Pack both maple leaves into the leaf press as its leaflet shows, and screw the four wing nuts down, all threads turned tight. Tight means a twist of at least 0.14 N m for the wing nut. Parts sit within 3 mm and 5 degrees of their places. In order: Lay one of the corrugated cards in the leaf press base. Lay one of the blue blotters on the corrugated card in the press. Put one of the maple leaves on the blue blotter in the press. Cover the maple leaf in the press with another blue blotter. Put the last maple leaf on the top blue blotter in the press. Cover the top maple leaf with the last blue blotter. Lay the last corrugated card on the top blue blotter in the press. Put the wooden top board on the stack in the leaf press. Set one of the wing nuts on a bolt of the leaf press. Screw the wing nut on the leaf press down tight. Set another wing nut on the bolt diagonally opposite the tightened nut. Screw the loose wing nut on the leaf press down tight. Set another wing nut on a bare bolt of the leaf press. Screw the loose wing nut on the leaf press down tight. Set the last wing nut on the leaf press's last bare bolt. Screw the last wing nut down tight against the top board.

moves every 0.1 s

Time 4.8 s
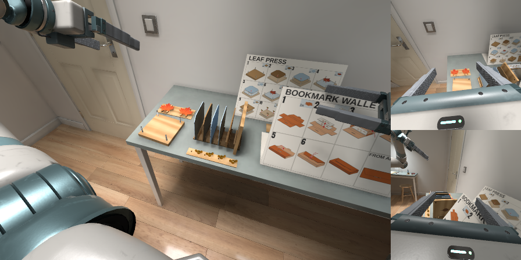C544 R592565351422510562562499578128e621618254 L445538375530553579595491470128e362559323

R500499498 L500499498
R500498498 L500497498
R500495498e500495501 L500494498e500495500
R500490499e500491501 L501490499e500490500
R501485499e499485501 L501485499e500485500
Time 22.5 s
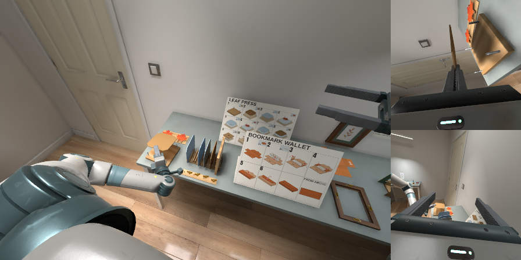C544 R592565351422510562562499578128e621618254 L444677396465513593499599485003e396623325

L494530499
L498519499
L500509499500500500500
hold
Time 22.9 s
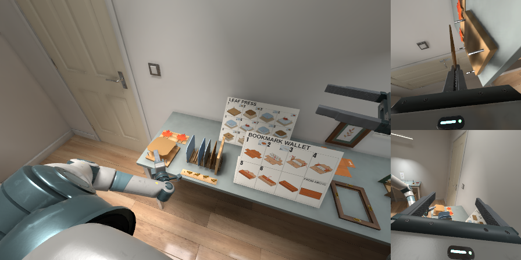C544 R592565351422510562562499578128e621618254 L442686397465510593494599487003e399627323

hold
hold
L500511499
L501524499
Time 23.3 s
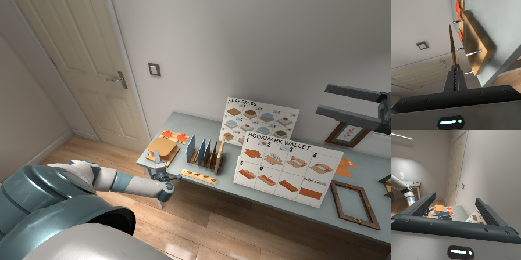C544 R592565351422510562562499578128e621618254 L442687397465510593494599487003e400627323

L501531498
L501528499
L500518498
L500508498499500500510
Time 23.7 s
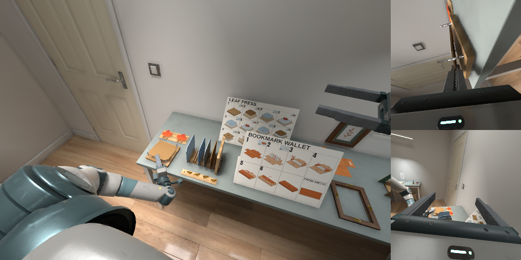C544 R592565351422510562562500578128e621618254 L442697397465510593494599487003e405633321

hold
L500499499
hold
L499498498
L496498492
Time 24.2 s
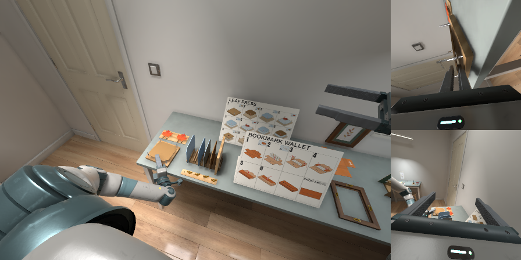C544 R592565351422510562562499578128e621618254 L442697396465511593494599486013e405633321

L493499484
L491499479
L491499479
L494498485
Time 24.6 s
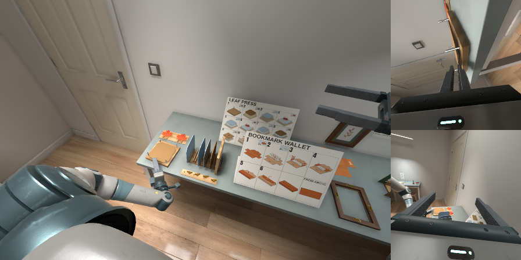C544 R592565351422510562562499578128e621618254 L440697390465511593494599486013e402632318

L497499492
L500500499501500500500
L501501502
L503500504
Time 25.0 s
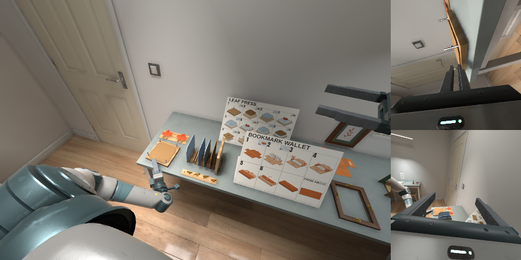C544 R592565351422510562562500578128e621618254 L439698390465510593494599487013e401632318

L503499505
L504499506
L503499506
L503499504
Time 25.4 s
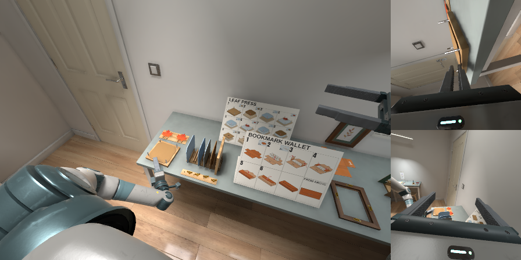C544 R592565351422510562562499578128e621618254 L440698392465510593494599487013e403633319

hold
hold
hold
L499491497
L499483495499500499500
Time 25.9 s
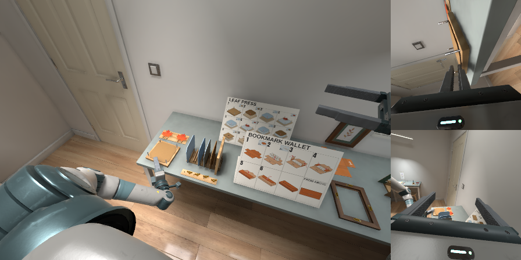C544 R592565351422510562562499578128e621618254 L441697392465510593494599487013e403633319

L502479493498499493500
L507481492496498485500
L511485491494497480500
L514489492493497478500
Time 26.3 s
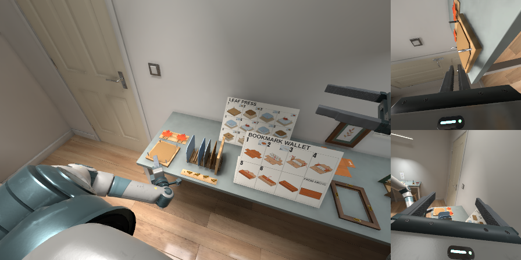C544 R592565351422510562562499578128e621618254 L443691390465520592508598482013e397628320

L516491493493497478500
L516492493494497478500
L516493493494497478500
L517494492493497478500
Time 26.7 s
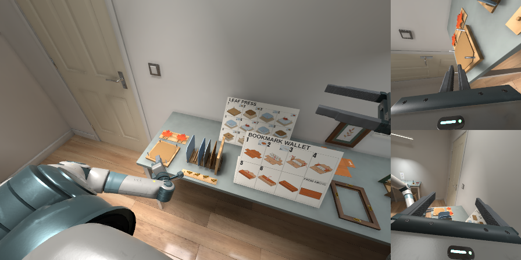C544 R592565351422510562562500578128e621618254 L448689388470537588536590475013e393625320

L518493493493497478500
L519493493493497477500
L519494493493497477500
L519494493493497477500
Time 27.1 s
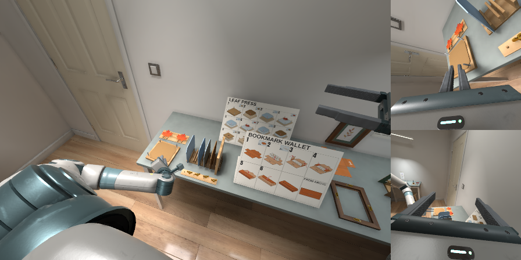C544 R592565351422510562562499578128e621618254 L455687385479552583560574469013e390622320

L519493494493497478500
L520493494493498478505
L520493494493498478500
L520494493493497477500
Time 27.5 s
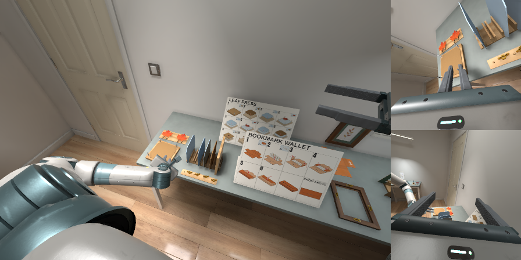C544 R592565351422510562562499578128e621618254 L462685384492563578578552466018e386618321

L521494493493497477500
L521493494493497477500
L521493494493497478500
L523493494493497478500
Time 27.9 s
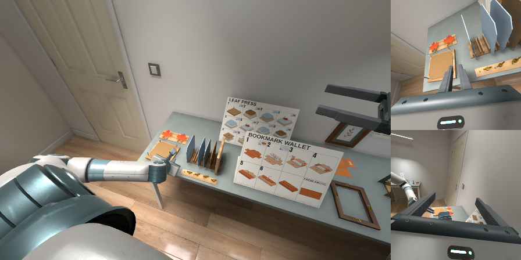C544 R592565351422510562562499578128e621618254 L469683382508569572591524466018e383614320

L529492495494498479500
L535491496495498482500
L537495499497499488500
L534499503
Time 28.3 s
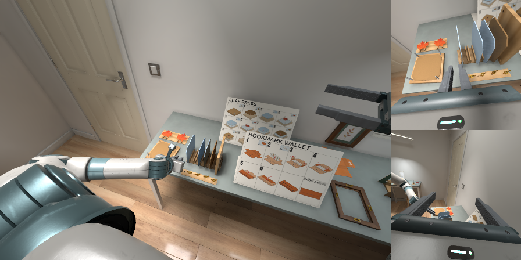C544 R592565351422510562562499578128e621618254 L479681381521571568595503468018e384616320

L523501504
L511501501500500500500
L503499499
hold
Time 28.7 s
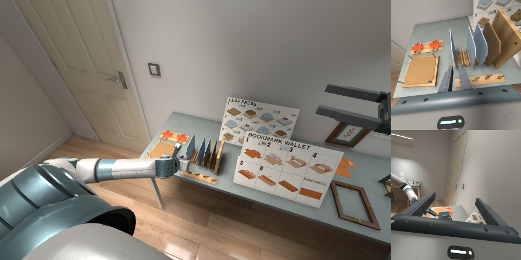C544 R592565351422510562562500578128e621618254 L486681382523571567595500468018e388620321

hold
L503509508
L506518517
L508523521
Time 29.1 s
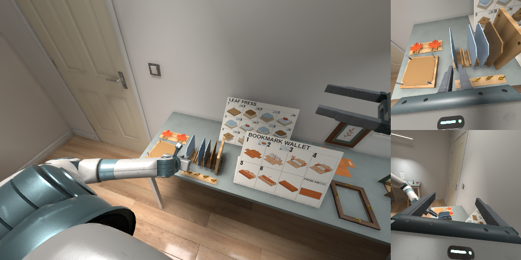C544 R592565351422510562562499578128e621618254 L487684385523571567595500468018e390621321

L507519519
L504512511
hold
L500500500
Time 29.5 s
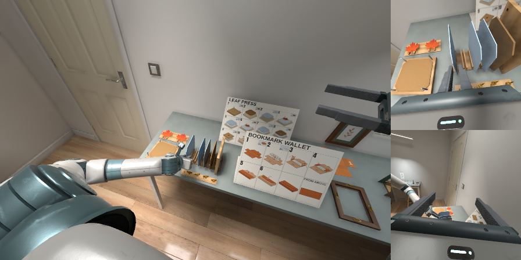C544 R592565351422510562562500578128e621618254 L489690390523571567595500468018e393623322

hold
hold
L500499499500500500482
hold
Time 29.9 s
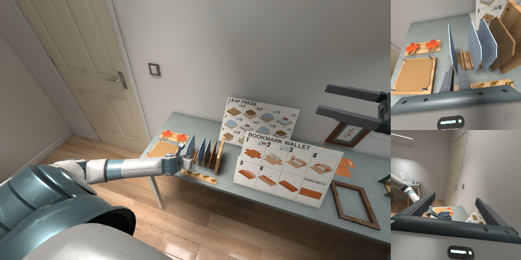C544 R592565351422510562562499578128e621618254 L489690390523571567595500468001e393623322

hold
hold
L500496499
L500482499e498496503
L498467500500500501500e495489508
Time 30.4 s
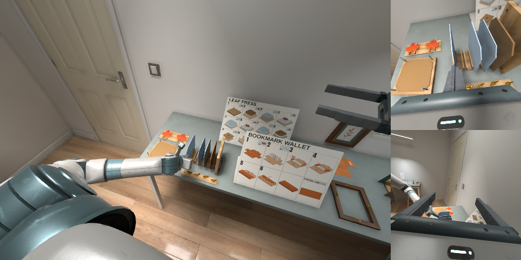C544 R592565351422510562562499578128e621618254 L489688390523571567595500468001e393623322

L489463501502501506500
L479470502504502513500
L474482502506502518500
L474490503507503521500
